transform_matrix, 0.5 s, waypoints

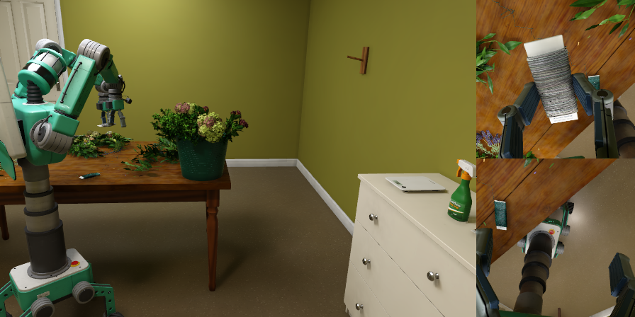R 401 -14 1073, 0 0 -100, 0 -100 0, 116. L 471 281 1020, 0 0 -100, 12 -99 0, 39. Base. Camera -388 -1737 1474, 66 69 -30, 73 -69 3
right matrix: 1.000 0.001 -0.003 0.401 0.001 -1.000 -0.004 -0.014 -0.003 0.004 -1.000 1.073; gripper: 0.116
left matrix: 0.993 0.116 0.000 0.471 0.116 -0.993 -0.001 0.281 0.000 0.001 -1.000 1.020; gripper: 0.039
base: 0.000 0.000 0.000

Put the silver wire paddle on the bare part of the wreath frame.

right matrix: 1.000 0.001 -0.002 0.401 0.001 -1.000 -0.002 -0.017 -0.002 0.002 -1.000 1.073
left matrix: 0.993 0.116 -0.004 0.471 0.116 -0.993 0.001 0.278 -0.004 -0.001 -1.000 1.022; gripper: 0.030
base: 0.004 0.015 0.002
